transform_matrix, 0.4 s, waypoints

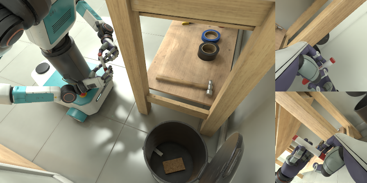R 235 16 421, 0 100 0, 100 0 0, 37, tips 15 21 122, 21 74 123, 4 74 123, -12 75 119, -27 73 107. L 240 22 476, 0 -100 0, -100 0 0, 11, tips 16 -31 121, 24 -57 122, 6 -57 122, -8 -28 65, -17 -31 57. Camera 674 -381 1018, -32 44 -84, 91 40 -13
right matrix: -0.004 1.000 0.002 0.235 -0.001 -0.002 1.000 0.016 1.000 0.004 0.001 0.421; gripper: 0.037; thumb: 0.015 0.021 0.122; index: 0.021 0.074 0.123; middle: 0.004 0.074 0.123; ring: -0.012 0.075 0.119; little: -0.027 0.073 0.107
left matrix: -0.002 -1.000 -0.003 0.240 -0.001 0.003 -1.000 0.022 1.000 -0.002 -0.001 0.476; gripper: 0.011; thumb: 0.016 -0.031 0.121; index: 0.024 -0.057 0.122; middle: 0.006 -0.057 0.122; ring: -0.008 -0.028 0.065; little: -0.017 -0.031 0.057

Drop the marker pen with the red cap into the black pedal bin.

right matrix: -0.004 1.000 0.002 0.235 -0.001 -0.002 1.000 0.012 1.000 0.004 0.001 0.422; gripper: 0.024; thumb: 0.014 0.029 0.122; index: 0.021 0.067 0.123; middle: 0.004 0.065 0.123; ring: -0.012 0.066 0.119; little: -0.028 0.068 0.108
left gripper: 0.000; thumb: 0.018 -0.048 0.114; index: 0.023 -0.049 0.120; middle: 0.005 -0.050 0.118; ring: -0.008 -0.028 0.063; little: -0.016 -0.031 0.058
